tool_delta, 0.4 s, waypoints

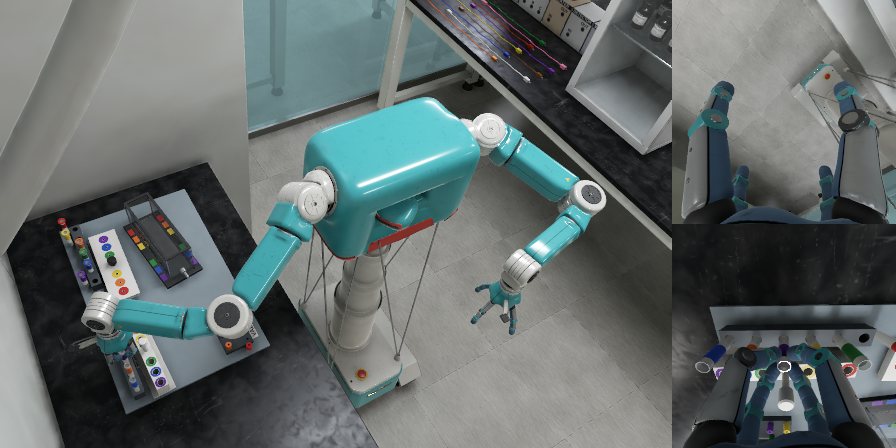R -421 1385 625, 0 100 0, 26 0 96, 13, tips 0 -13 123, 13 0 124, 0 14 124, -14 0 124. L 562 1331 768, 0 100 0, -87 0 -50, 126, tips 0 73 123, 73 0 123, 0 -73 123, -73 0 123. Base. Camera 1483, 7 79 61, 100 -9 0

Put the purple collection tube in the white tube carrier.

R500500498500500501487t500510496i486500493m500485493r515500493 L500501499500500500500 B500500500
